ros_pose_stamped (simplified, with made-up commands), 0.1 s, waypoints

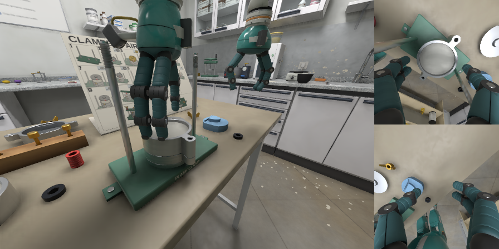R 435 -419 127, 1 0 -100, -51 -86 0, 62, tips 0 -40 145, 12 39 146, -12 40 147. L 382 -129 101, 0 0 -100, 76 -65 0, 104, tips 0 61 145, 12 -60 147, -12 -60 147. Base. Head -32 24. Camera 184 -48 175, 78 -48 -41, -52 -85 0
right_pose: {position: {x: 0.4350, y: -0.4187, z: 0.1266}, orientation: {x: -0.964, y: 0.266, z: -0.003, w: 0.002}}
right_gripper: {position: 0.0624}
right_thumb: {thumb_x: 0.0000, thumb_y: -0.0401, thumb_z: 0.1453}
right_index: {index_x: 0.0115, index_y: 0.0394, index_z: 0.1463}
right_middle: {middle_x: -0.0115, middle_y: 0.0395, middle_z: 0.1468}
left_pose: {position: {x: 0.3824, y: -0.1288, z: 0.1008}, orientation: {x: -0.908, y: -0.418, z: -0.002, w: 0.000}}
left_gripper: {position: 0.1042}
left_thumb: {thumb_x: 0.0000, thumb_y: 0.0614, thumb_z: 0.1452}
left_index: {index_x: 0.0115, index_y: -0.0598, index_z: 0.1468}
left_middle: {middle_x: -0.0115, middle_y: -0.0599, middle_z: 0.1469}
base: {forward: 0.0000, left: 0.0000, turn_left: 0.000}
head: {pan: -0.552, tilt: 0.422}

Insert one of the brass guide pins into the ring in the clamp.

right_pose: {position: {x: 0.4353, y: -0.4178, z: 0.1269}, orientation: {x: -0.964, y: 0.266, z: -0.003, w: 0.002}}
right_gripper: {position: 0.0631}
right_thumb: {thumb_x: 0.0000, thumb_y: -0.0403, thumb_z: 0.1453}
right_index: {index_x: 0.0115, index_y: 0.0396, index_z: 0.1462}
right_middle: {middle_x: -0.0115, middle_y: 0.0399, middle_z: 0.1469}
left_pose: {position: {x: 0.3841, y: -0.1299, z: 0.1108}, orientation: {x: -0.906, y: -0.423, z: -0.002, w: 0.000}}
left_gripper: {position: 0.0988}
left_thumb: {thumb_x: 0.0000, thumb_y: 0.0554, thumb_z: 0.1462}
left_index: {index_x: 0.0115, index_y: -0.0568, index_z: 0.1469}
left_middle: {middle_x: -0.0115, middle_y: -0.0569, middle_z: 0.1469}
base: {forward: -0.0003, left: 0.0000, turn_left: 0.000}
